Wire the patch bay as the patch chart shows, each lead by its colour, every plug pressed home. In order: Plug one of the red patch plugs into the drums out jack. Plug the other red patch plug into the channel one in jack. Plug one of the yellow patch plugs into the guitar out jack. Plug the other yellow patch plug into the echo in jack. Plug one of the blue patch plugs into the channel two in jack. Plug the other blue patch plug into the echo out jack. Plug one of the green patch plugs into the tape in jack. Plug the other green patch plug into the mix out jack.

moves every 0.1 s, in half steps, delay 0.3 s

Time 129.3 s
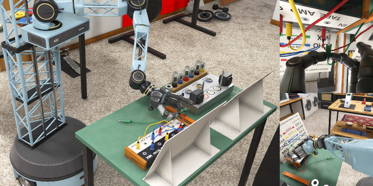C534 R559764593577540449555500583006t500490656i530596676m500518659r470595676e502675725

R486512493493500471500
R486510493492500473500
R488518497495500482500
R494522498
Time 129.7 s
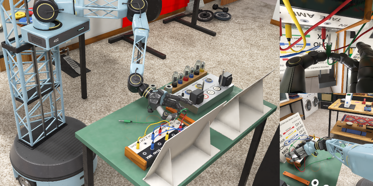C534 R559765592580531448555497583006t500490656i530595676m500519659r470595676e502680725

R497520501t500515490i500500499m500473483
R497516501498500499500
R499514502
R499512502
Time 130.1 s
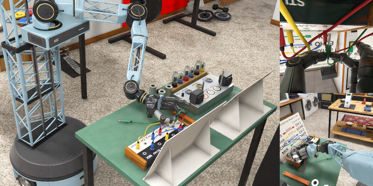C534 R557768591582521448555493583006t500490656i530595677m500519659r470595676e502689724

R499512502
R499510502
R500508500
hold
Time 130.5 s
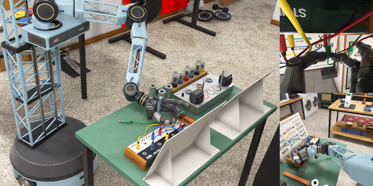C534 R557771591582521447555493583006t500490656i530595676m500518659r470595676e502691723

hold
R493506510507500497500
R488510518512500493500
R489516517513500492500
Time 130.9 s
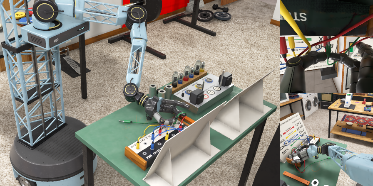C534 R557771591583521447555494583006t500490656i530595676m500518659r470595676e502692723

R494522508509500494500
R499528504
R501530503
R501530503506500502500
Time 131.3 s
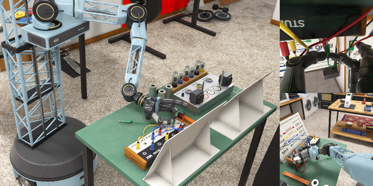C534 R555773594583520448555486583006t500489658i530595676m500517659r470595676e502691723

R501532503507498504500e499510494
R501528503507498507500e499506497
R501524503
R499520502505500503500
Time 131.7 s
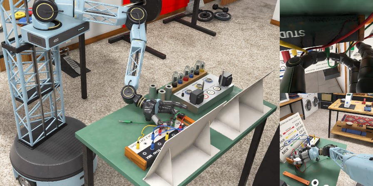C534 R555776594583521449554485582006t500488658i530595676m500517659r470595676e502693721

hold
hold
R502510501t500517488m500474485
R500504500t500511492i500507497m500480490r500507497
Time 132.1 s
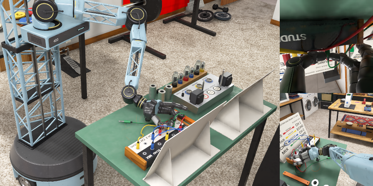C534 R555778594583524450554485583006t500488658i530595676m500517658r470595676e502693721

R500502500t500498497i500520489m500493497r500520489
Rt500489500i500524486m500503501r500523486
Rt500488500i500521485m500505502r500520487
R498502499501500503500t500488500i500513489m500507502r500514489
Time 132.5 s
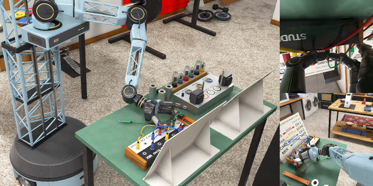C534 R555778594583525450554485583006t500488658i530598674m500517659r470598674e502692721

R488492504503496514500t500490500
R475482512503490528500i500505496m500502500
R463472512503488535500m500499500
R458470508503488538500
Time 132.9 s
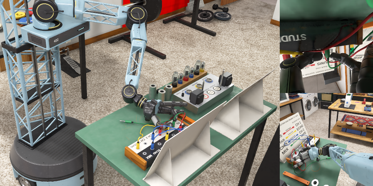C534 R555778594583527451554486583022t500477658i530619662m500522660r470622659e502692721

R456468505503488538500t500499501i500504496m500499500
R452464500502488540500t500501501
R449460490502488540500t500504501
R444458482502488540500t500504500i500504496e498438482
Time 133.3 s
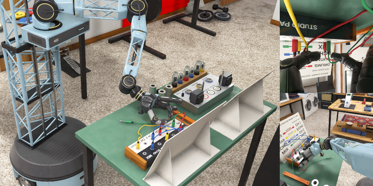C534 R548773596578546457550497587027t500472657i530623659m500522660r470625657e503682723

R440458475503488538500i500503497e498444474
R434460473505488539500e497446469
R431472488510488540500t500501500e495448471
R431488510515488539500e494456479
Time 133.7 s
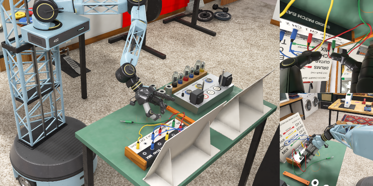C534 R537766595566565464541508591024t500475658i530621660m500522660r470625657e502669722

R438506531516486537500i500503497e496470492
R444520545519486537500e498488499
R450528551519486537500
R456532552519486537500i500503497
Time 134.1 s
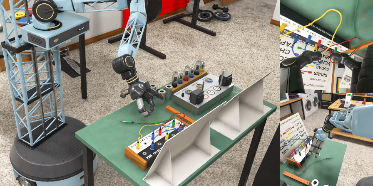C534 R523762594550582474530512595023t500475658i530620661m500522660r470625657e502660718

R459538554518486538500
R461542551518486538500i500503497
R464548551518486538500i500506494e504538512
R467554546519486537500e506552506
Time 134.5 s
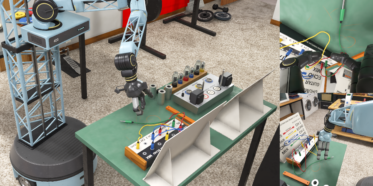C534 R513768604531594488518507598023t500476658i530619662m500522660r470625657e501659719

R478558536517486535500
R483556525515488532500
R491538513511492519500
R497516505
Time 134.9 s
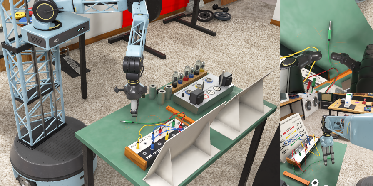C534 R506778614507600501508499600023t500476658i530619662m500522660r470625657e502665721

hold
hold
hold
R491514499500502500500
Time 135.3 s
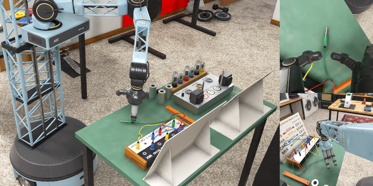C534 R504784617496600507503493600023t500476658i530619662m500522660r470625657e503672719

R482530498500504500500
R482544498500504500500
R489544498500504500500
R494538498500504500500
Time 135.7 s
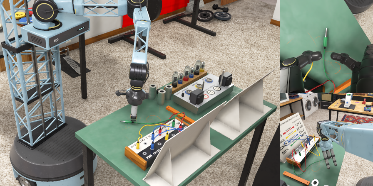C534 R503786617496600507504493600023t500476658i530619662m500522660r470625657e503672719

R496530499
R499524502
R502520501t500502500m500498500
R500516500t500505500m500495500e499520504
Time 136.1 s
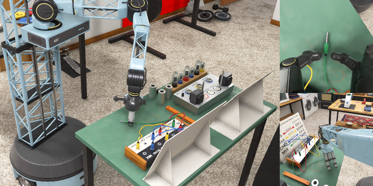C534 R501794616496600507507493600023t500476658i530619662m500522660r470625657e503677717

R498514499m500495500e503518502
R499512502t500504500m500495500e500510500
Rm500495500
Rt500502501m500495500
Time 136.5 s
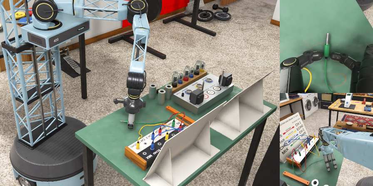C534 R501797616496600507507494600018t500478658i530619662m500519660r470625657e503680716

Rm500495500
Rt500500501i500505495m500496498r500499501
Rt500507497i500502498m500486492r500494505
Rt500513493i500499501m500477485r500493506
Rt500515492i500495504m500475483r500493506
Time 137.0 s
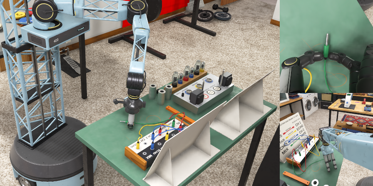C534 R501798616496600506507494600010t500481657i530619662m500514660r470625657e503681716

Rt500516492i500494504m500475483r500492506
R499506502i500494505r500492506
Ri500494504m500475484r500492506
R499502502i500492505r500492505
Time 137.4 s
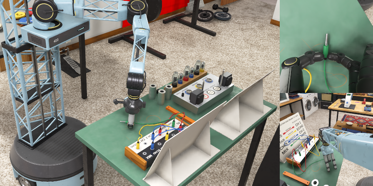C534 R501798616496600506507494600006t500482655i530616664m500511659r470619662e503681716

R500496500r500492505
R501488498i500493504m500475483r500492505
R501480498i500494504r500492505
R501468496498500499500i500494503r500492505
